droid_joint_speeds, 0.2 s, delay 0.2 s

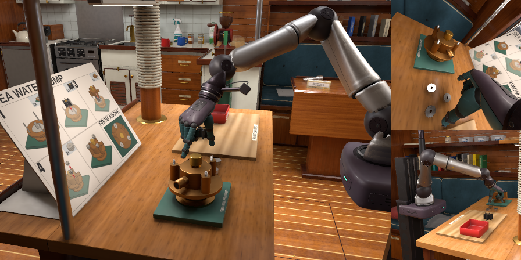R joints 37 45 66 94 -20 39 -38, 559 161 59, 0 0 -100, 47 88 0, 71, tips 15 -11 123, 15 105 124, 7 43 75, -10 40 66, -21 39 59. Torso joints 579. Base. Camera 342 964 432, 25 -90 -36, -96 -27 1

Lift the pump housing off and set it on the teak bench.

[0.00, -0.29, -0.04, 0.03, 0.11, -0.05, 0.34, 0.31, 0.002, 0.021, 0.006, 0.000, -0.016, 0.005, 0.000, 0.000, 0.000, 0.000, 0.000, 0.000, 0.000, 0.000, 0.000, 0.000, 0.000, 0.000, 0.00]
